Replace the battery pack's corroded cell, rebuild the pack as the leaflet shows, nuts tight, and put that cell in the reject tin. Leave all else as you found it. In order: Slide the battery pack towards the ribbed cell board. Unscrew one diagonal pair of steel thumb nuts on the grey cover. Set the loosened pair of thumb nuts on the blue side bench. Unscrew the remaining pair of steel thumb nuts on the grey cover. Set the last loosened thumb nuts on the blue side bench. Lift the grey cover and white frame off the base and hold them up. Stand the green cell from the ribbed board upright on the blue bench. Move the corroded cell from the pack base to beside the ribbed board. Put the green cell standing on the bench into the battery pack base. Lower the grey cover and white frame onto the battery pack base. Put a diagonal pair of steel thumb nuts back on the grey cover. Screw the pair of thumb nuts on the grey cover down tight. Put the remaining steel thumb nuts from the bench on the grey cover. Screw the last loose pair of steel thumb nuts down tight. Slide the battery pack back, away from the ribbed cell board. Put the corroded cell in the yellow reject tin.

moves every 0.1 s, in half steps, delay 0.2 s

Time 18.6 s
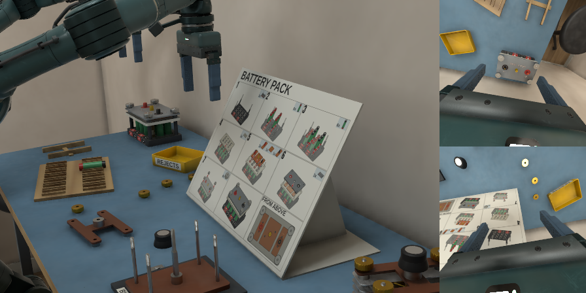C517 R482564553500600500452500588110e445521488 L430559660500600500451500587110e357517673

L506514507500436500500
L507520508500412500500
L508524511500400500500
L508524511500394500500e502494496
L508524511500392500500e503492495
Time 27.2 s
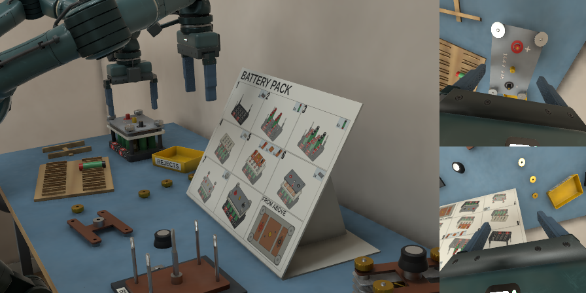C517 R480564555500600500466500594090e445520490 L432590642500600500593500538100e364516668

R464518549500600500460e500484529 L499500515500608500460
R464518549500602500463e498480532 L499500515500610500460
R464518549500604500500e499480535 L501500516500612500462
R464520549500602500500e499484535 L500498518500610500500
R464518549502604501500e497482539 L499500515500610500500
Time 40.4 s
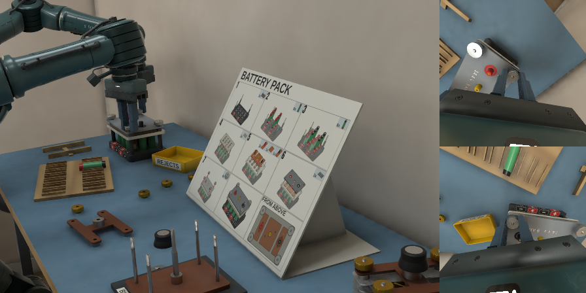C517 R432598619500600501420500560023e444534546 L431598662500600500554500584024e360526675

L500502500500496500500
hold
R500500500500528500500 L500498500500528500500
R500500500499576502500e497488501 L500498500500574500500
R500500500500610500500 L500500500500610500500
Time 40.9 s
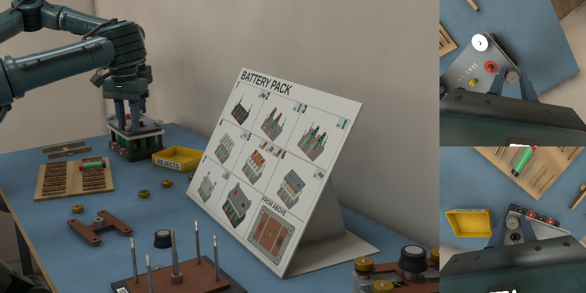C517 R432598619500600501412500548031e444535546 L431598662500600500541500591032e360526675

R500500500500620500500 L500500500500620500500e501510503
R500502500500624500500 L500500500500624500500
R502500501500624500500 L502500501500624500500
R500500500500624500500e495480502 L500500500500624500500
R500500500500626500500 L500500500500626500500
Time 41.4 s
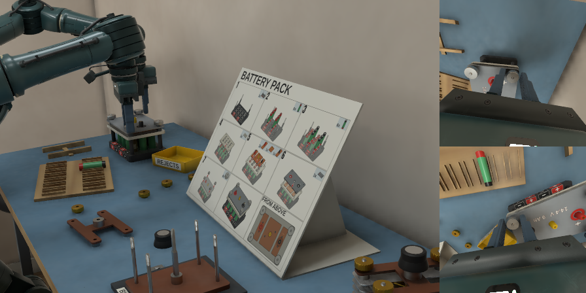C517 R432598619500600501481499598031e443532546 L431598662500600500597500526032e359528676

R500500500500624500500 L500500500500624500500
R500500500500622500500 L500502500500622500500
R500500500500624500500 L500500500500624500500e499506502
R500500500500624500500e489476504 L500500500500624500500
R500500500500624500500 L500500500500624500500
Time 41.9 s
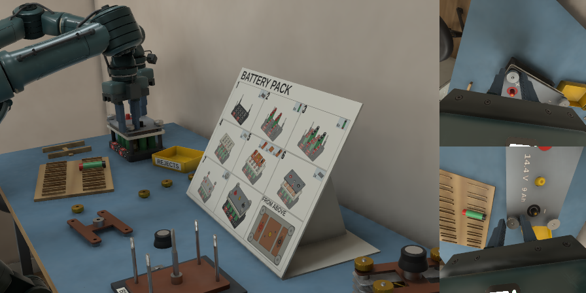C517 R432598619500600500586500550031e441527547 L431598662500600501557501418032e359532677

R500498500500624500500 L500500500500622500500
R500500500500624500500 L500500500500624500500
R500500500500624500500 L500500500500624500500
R500500500500622500500 L500500500500624500500e499506502
R500500500500624500500e481470509 L500500500499624502500
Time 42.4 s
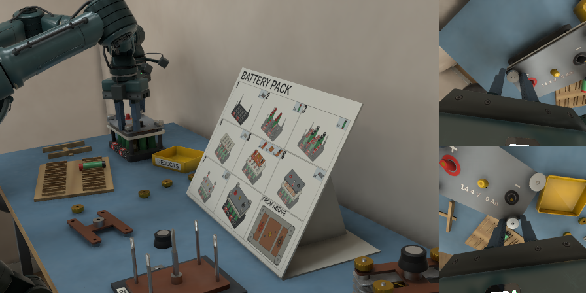C517 R432598619500600501589500454031e439522548 L431598662500600501461501408032e359534678

R500500500500622500500 L500498500500622500500
R500500500500624500500 L500500500500624500500
R500500500500624500500 L500500500500624500500
R500500500500624500500 L500502500500624500500e500500500
R500500500500622500500 L500500500500622500500
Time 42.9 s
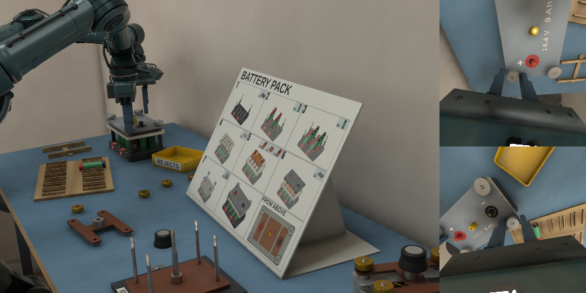C517 R432598619500600501486501401031e434514550 L431598662500600501400500507032e358537679

R500500500500622500500 L500498500500622500500
R500500500500598500500 L500500500500598500500
R500500500499550502500 L500502500500550500500
hold
hold
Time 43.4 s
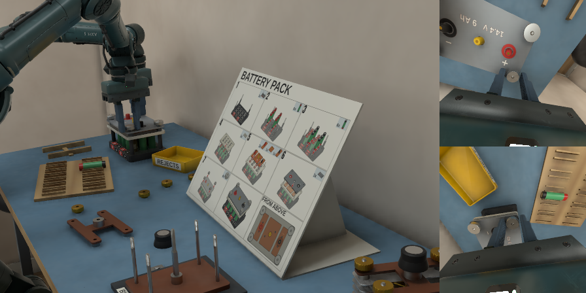C517 R432598619500600501410501456031e428509553 L431598662501600500449500586032e358538679

hold
hold
R500500500500500500469 L500500500500500500469
hold
hold
hold
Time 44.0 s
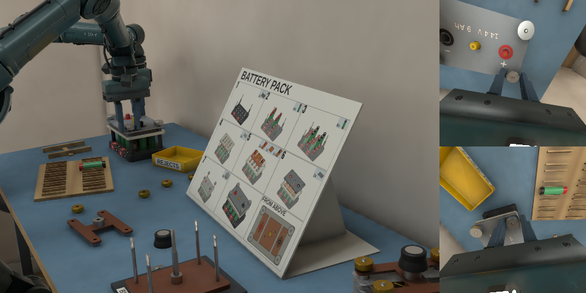C517 R432598619500600501409500458025e428509553 L431598662500600500451500587025e358538679

R500500500500492500500 L500500500500492500500
R500500500500450500500 L500500500500450500500
R500500500500404500500 L500500500499404502500
R500500500500380500500 L500500500499380502500
R500500500502378501500 L500500500500378500500e501488498
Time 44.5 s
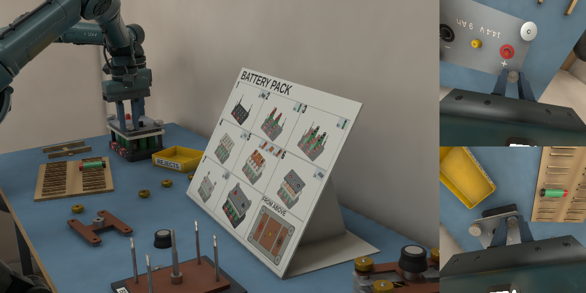C517 R432598619500600500422500438023e431511552 L431598662500600500432500573022e358538679

R500500500502376501500 L500500500500376500500
R500500500502374501500 L500500500500374500500
R500500500502374501500 L500500500500374500500
R500500500502376501500e515520492 L500500500500376500500
R499500502502378501500 L500500500500376500500
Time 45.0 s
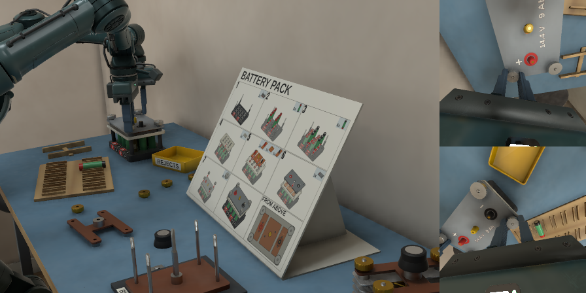C517 R432598619500600500522500402023e437518549 L431598662500600500404500471022e358536678

R497500501502378501500 L502500501500376500500e502486496
R497500501502374501500 L502500501500376500500
R497500501501376503500 L502500501500376500500
R497500501501374503500 L502500501500374500500
R497500501501376503500 L502500501498376499500e502488496
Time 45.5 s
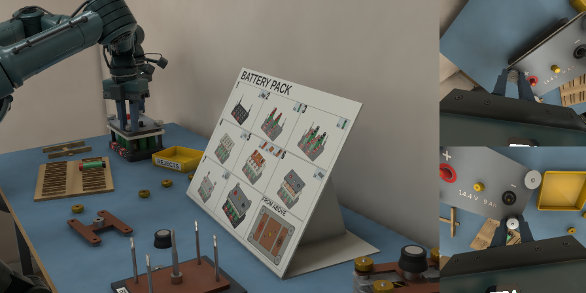C517 R432598619500600500597500477023e440524548 L431598662501600500483500401022e358533678

R497500501501376503500 L502500501498376499500
R497500501501376503500e506516496 L502500501500376500500
R497500501501374503500 L502500501500374500500
R497500501499376502500 L502500501500376500500
R497500501499376502500 L502500501500376500500e503486495
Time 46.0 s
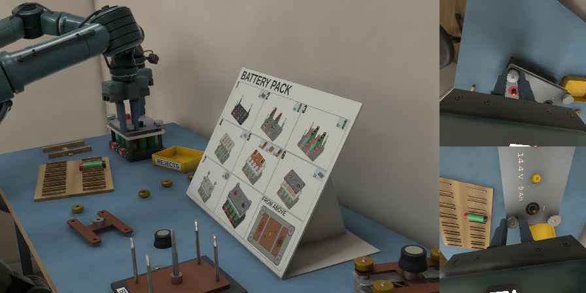C517 R432598619500600501563499577023e442529546 L431598662501600500582500442022e359530677

R498500499499376502500 L501500503500376500500
R498500499499374502500 L501500503500374500500
R498500499499378502500 L501500503500378500500
R498500499499392502500e502508501 L499500502500392500500e501484494
R498500499499410502500 L499500502500410500500
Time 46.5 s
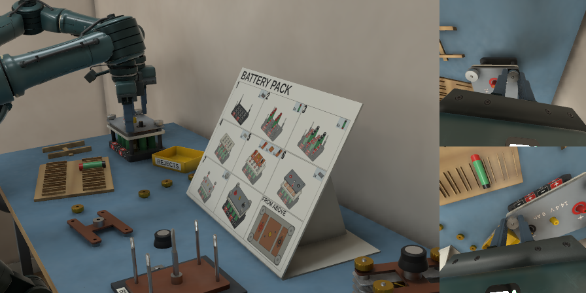C517 R432598619500600501458499591023e444534546 L431598662500600501588499548022e359527676

R498500499500434500500 L499500502500434500500
R498500499500454500510 L499500502500454500510
R498500499500476500507 L499500502500476500509
hold
hold
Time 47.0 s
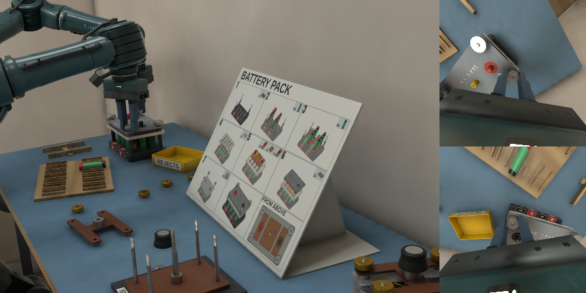C517 R432598619500600500412500547032e444535546 L431598662500600501541499591028e360525675

R502500501500510500500 L500500500500510500500
R502500501500550500500 L500500500500550500500
R500500500500594500500 L500502500500594500500
R500500500497618501500 L500500500500618500500
R500500500497624501500e494482504 L501500498500624500500
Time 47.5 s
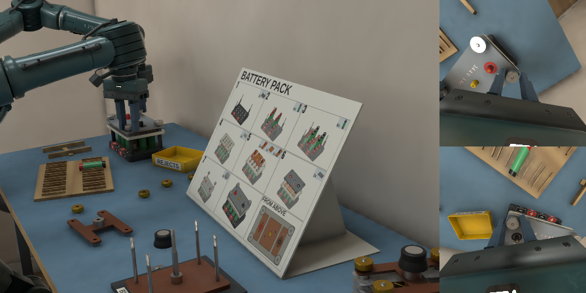C517 R432598619500600500425500566030e444534546 L431598662500600501560499580031e359526675

R500500500500626500500 L501500498500626500500
R500500500500624500500 L500500500500624500500e498508504
R500500500500624500500 L500500500500624500500
R500500500500626500500 L500500500500626500500
R500500500498626499500 L500502500500624500500
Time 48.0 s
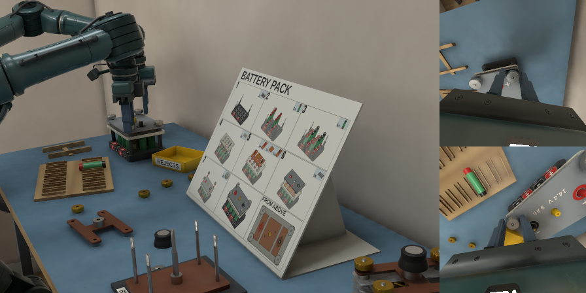C517 R432598619499600500525500597030e443530546 L431598662500600500598500482031e359530677

R500500500498624499500 L500500500500624500500
R500500500500624500500e492476503 L500500500500624500500e497506501
R500500500500622500500 L500500500500622500500
R500500500500624500500 L500500500500624500500
R500500500500624500500 L500500500500626500500
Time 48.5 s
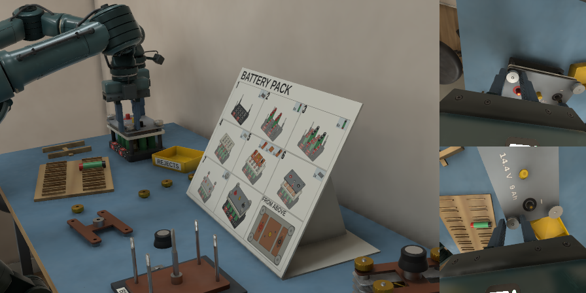C517 R432598619499600501598501520030e441525547 L431598662500600500527500404031e359532678

R500500500500622500500 L500500500498624499500
R500500500500624500500e485472508 L500500500498624499500e499504502
R500500500498624499500 L499500502500624500500
R500498500498626499500 L500498500501624498500
R500500500500624500500 L500500500501624498500
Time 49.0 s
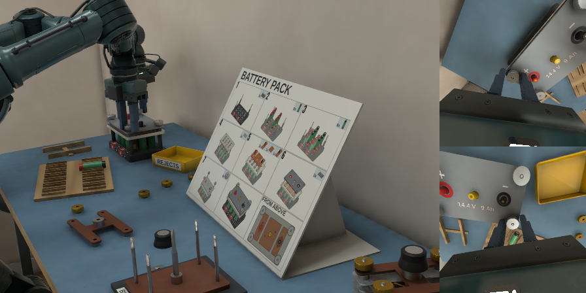C517 R432598619500600501561501421030e438519548 L431598662500600499425500434031e359535678

R500500500500622500500 L500500500500622500500
R500500500500624500500 L500502500500626500500
R502500501500626500500 L500500500500626500500e503502499
R500500500500624500500e471470515 L500500500500624500500
R500498500500616500500 L501500498500614500500
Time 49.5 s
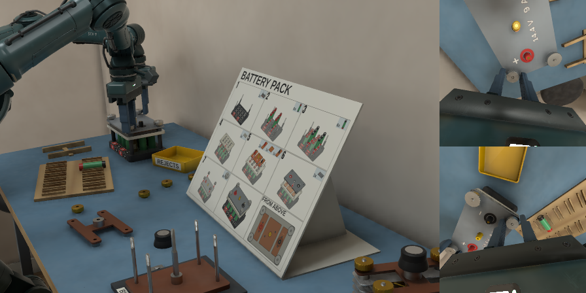C517 R432598619500600501455501411030e433513551 L431598662500600500408500539031e358537679

R500498500500576500500 L500500500500576500500
hold
hold
hold
hold
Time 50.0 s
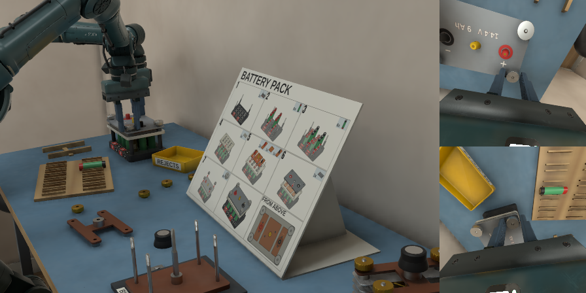C517 R432598619500600501409501458030e429509553 L431598662500600500451500587031e359538679

R500498500500500500469 L500498500500500500469
hold
hold
L500498500
R500500500500492500500 L500498500500492500500
R500500500500450500500 L500498500500450500500
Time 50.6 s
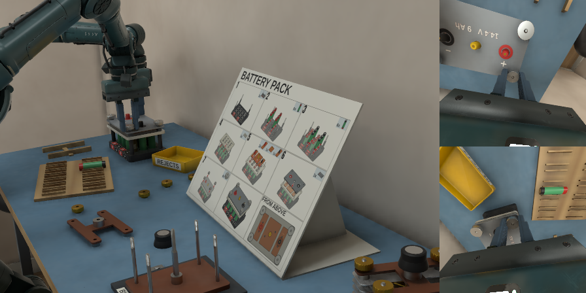C517 R432598619500600501409501458023e429509553 L431598662500600500451500587023e359538679

R500500500500404500500 L500498500502404501500
R500500500498382499500 L500498500502382501500
R500500500498376499500 L500498500502376501500e502486496
R500500500500376500500 L500498500500376500500
R500500500500376500500 L500498500500376500500
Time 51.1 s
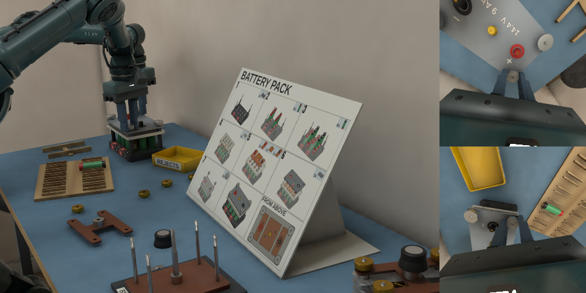C517 R432598619501600500456501410023e434514550 L431598662500600500407500538023e359536678

R500500500500378500500 L500498500500378500500
R500500500500376500500 L500498500499376502500
R500500500500374500500e513520495 L500498500499374502500e504488495
R500500500498376499500 L500498500502376501500
R500500500498376499500 L500498500502376501500
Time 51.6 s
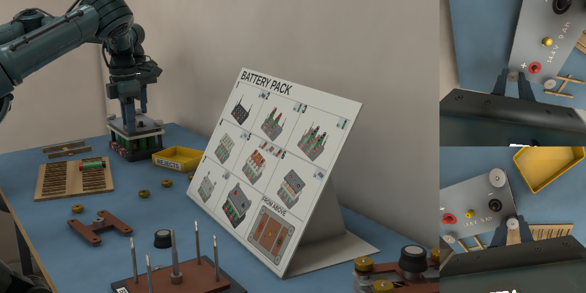C517 R432598619501600501562500421023e439520548 L431598662500600500426500433023e359534678

R500500500500376500500 L500498500500376500500
R500500500500376500500 L500498500500376500500
R500500500500374500500 L502498501500374500500e502488496
R500500500500376500500 L502498501500376500500
R500500500500376500500e505514498 L502500501502374501500
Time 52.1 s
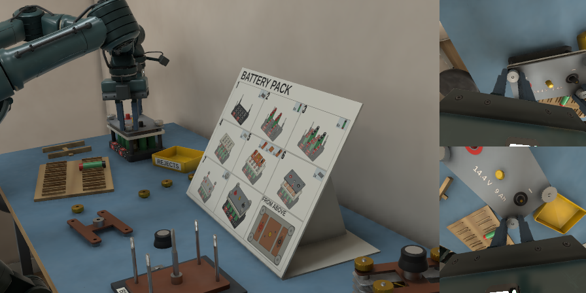C517 R432598619500600501598499521023e442527546 L431598662500600499527500404023e359532677

R500500500501378498500 L500500500499376502500
R500500500501376498500 L500500500500376500500
R500500500500374500500 L500500500502376501500e501482494
R500500500500374500500 L500500500501374503500
R500500500501376498500 L500500500499374502500
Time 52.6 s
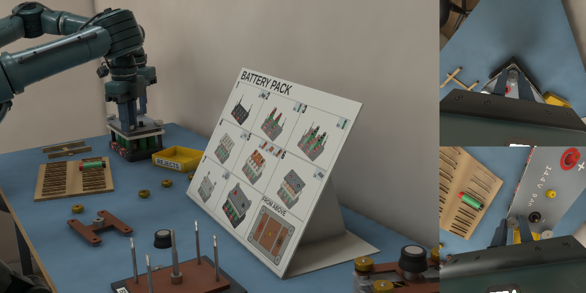C517 R432598619500600501524499597023e443531546 L431598662500600499599500483022e359529677

R500500500500380500500e502508501 L500500500500380500500
R500500500500392500500 L500500500500394500500
R500500500500410500500 L500500500499410502500
R500500500500434500500 L500500500499434502500
R500500500500456500510 L500500500500456500510
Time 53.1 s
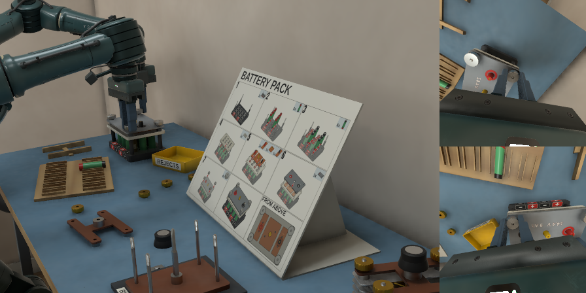C517 R432598619500600501428499569023e444534546 L431598662501600500564500577022e359526675

R500500500500476500508 L500500500500476500509
hold
hold
R497500501500508500500 L500500500500508500500
R497500501500550500500 L500500500500550500500
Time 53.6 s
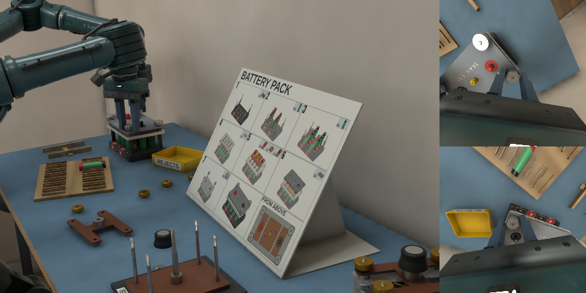C517 R432598619500600501412499547031e444535546 L431598662501600500540500592031e359525675

R500500500500594500500 L500500500500596500500e499506502
R502500501500620500500 L500500500500620500500
R500500500500624500500e496482500 L500500500500622500500
R500500500500624500500 L500500500500624500500
R500500500500624500500 L500500500500624500500
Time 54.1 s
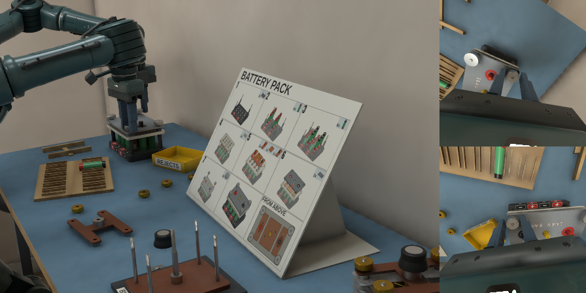C517 R432598619500600501460499592031e443533546 L431598662500600500588500547031e359527676

R500500500502624501500 L500500500500624500500
R500500500502624501500 L500500500498624499500
R501500498500624500500e492478503 L500500500498624499500e498508504
R500500500500624500500 L500500500500624500500
R500498500500624500500 L500500500501624498500
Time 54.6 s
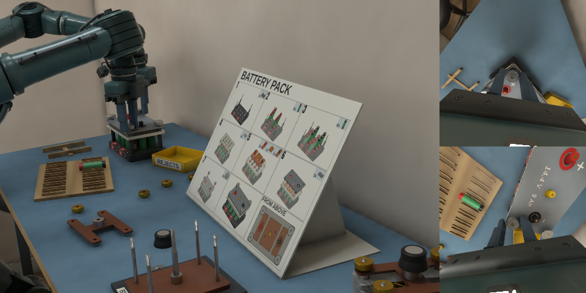C517 R432598619500600502565499576031e442528546 L431598662500600499581500441031e359531677

R500500500500622500500 L500500500500624500500
R500500500500622500500 L500500500500622500500
R500500500500624500500e489476506 L500500500498622499500e499504502
R500500500502626501500 L498500499498624499500
R502500501500624500500 L500500500500624500500
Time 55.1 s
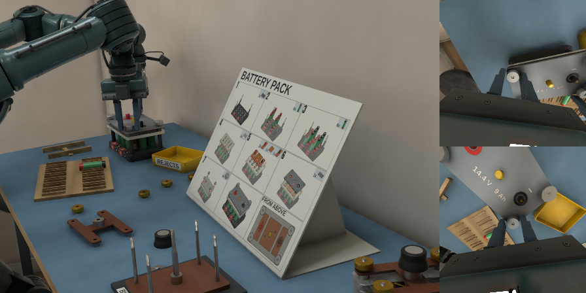C517 R432598619501600501597499475031e440523547 L431598662499600500482500402031e359534678

R500500500500622500500 L500502500500624500500
R500500500500622500500 L500502500500624500500
R501500498500624500500e481472509 L500500500498624499500
R500500500500626500500 L500500500498624499500e497500501
R500498500500624500500 L501500503500624500500
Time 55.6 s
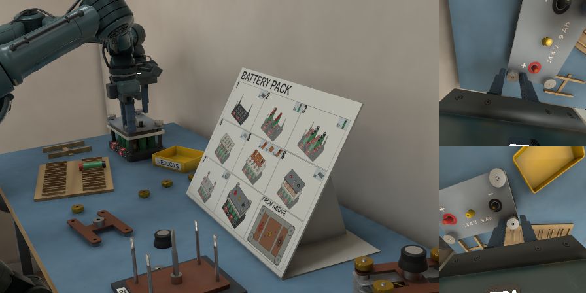C517 R432598619501600500532500405031e437519549 L431598662499600500408500462031e359536678

R500500500500624500500 L500498500501624498500
R500500500502624501500 L500500500500626500500
R500500500502618501500 L500500500500618500500
R500500500500576500500 L500500500500576500500
R500500500 L500500500
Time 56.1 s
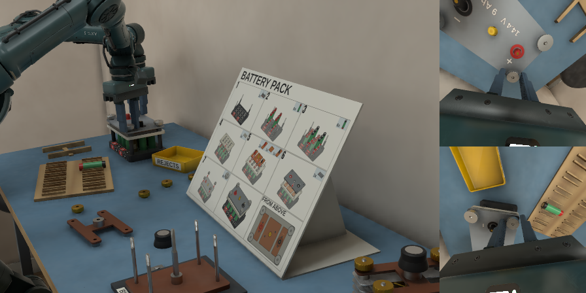C517 R432598619500600501421501438031e430510552 L431598662500600500433500574031e358538679

R500500500500504500500 L500500500500504500500
hold
hold
R500498500500500500469 L500500500500500500469
hold
